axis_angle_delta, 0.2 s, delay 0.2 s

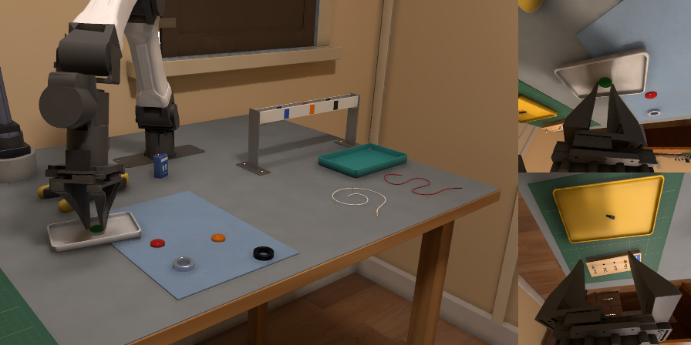R 399 -294 118, -1 2 -100, -7 100 2, 75. L 350 21 25, 20 -17 -96, 66 75 0, 21. Camera 1096 -291 391, -72 61 -34, 64 77 3

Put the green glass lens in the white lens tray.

right position: 0.0 0.0 0.0
left position: 0.1 -0.1 -0.3; rotation: -0.13 -0.14 -0.98 2.3; gripper: 2.0
